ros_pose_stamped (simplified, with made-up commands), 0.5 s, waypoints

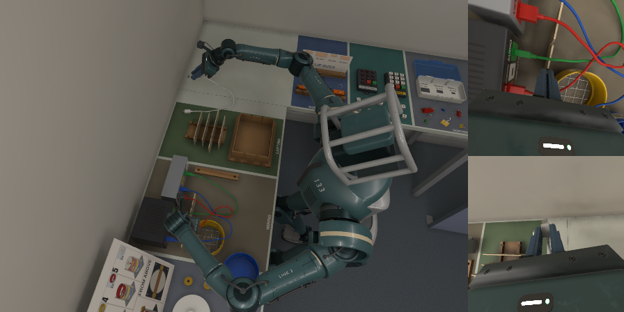R 632 -471 178, 69 10 -72, 15 -99 0, 16. L 535 145 56, -1 -33 -94, -100 3 0, 2. Base. Camera 354 507 1221, 4 -50 -87, -99 -15 4
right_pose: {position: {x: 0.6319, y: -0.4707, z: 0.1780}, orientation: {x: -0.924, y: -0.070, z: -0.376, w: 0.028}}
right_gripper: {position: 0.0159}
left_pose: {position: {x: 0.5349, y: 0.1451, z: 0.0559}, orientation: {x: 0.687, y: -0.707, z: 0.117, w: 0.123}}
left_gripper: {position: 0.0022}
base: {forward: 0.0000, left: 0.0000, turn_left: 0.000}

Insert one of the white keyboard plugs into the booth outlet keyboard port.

right_pose: {position: {x: 0.5984, y: -0.4850, z: 0.3038}, orientation: {x: -0.909, y: -0.051, z: -0.413, w: 0.022}}
right_gripper: {position: 0.0000}
left_gripper: {position: 0.0003}
